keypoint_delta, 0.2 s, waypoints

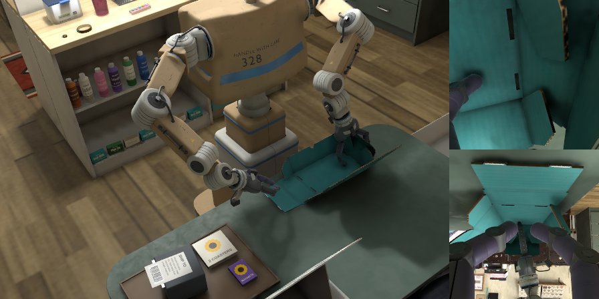R 50 1119 1157, 67 61 42, -53 0 85, 12, tips 0 -15 146, 0 14 147. L 345 1164 1332, 32 95 -4, 82 -26 51, 88, tips 0 54 146, 0 -51 147. Base. Camera 1196, -6 64 77, 100 9 0

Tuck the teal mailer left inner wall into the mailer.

R501499500520501466478501532t500476500i500524500 L497507498518492512491505494t500500500i500482498 B500500500
